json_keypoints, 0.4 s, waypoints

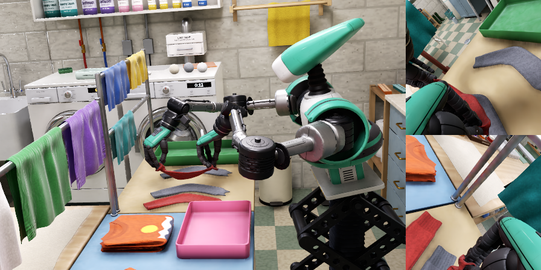R 629 4 105, 0 1 -100, 88 47 0, 0, tips 14 36 124, 20 48 125, 4 48 125, -12 47 122, -28 49 109. L 438 2 105, 0 0 -100, -87 49 0, 0, tips 14 -40 125, 18 -53 126, 3 -49 126, -12 -47 122, -28 -49 109. Base. Camera 369 1550 675, 6 -96 -29, -100 -4 -8
{"right": {"points": [629.1, 3.7, 224.8, 619.9, -0.3, 104.8, 637.6, 9.1, 104.8], "thumb": [13.5, 35.9, 124.1], "index": [20.1, 47.7, 124.7], "middle": [4.5, 47.6, 125.1], "ring": [-12.5, 46.6, 122.1], "little": [-27.5, 49.1, 109.2]}, "left": {"points": [438.7, 1.7, 225.2, 429.6, 6.7, 105.2, 447.1, -3.0, 105.1], "thumb": [13.5, -39.8, 125.3], "index": [17.8, -52.7, 126.1], "middle": [3.1, -49.4, 126.0], "ring": [-12.4, -46.6, 122.0], "little": [-27.9, -49.4, 108.7]}, "base": [0.0, 0.0, 0.000]}

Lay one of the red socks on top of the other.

{"right": {"points": [631.9, 73.6, 198.9, 622.6, 69.5, 78.9, 640.8, 79.1, 79.0], "thumb": [17.3, 56.5, 116.1], "index": [19.3, 35.4, 119.4], "middle": [4.7, 42.1, 122.2], "ring": [-12.5, 46.5, 122.1], "little": [-27.7, 49.4, 109.2]}, "left": {"points": [444.4, 71.5, 200.4, 435.1, 76.7, 80.5, 452.6, 67.0, 80.4], "thumb": [18.0, -65.3, 114.5], "index": [19.7, -37.6, 120.4], "middle": [4.4, -41.5, 122.2], "ring": [-12.4, -47.1, 122.0], "little": [-27.8, -49.4, 108.7]}, "base": [0.0, -0.1, 0.000]}
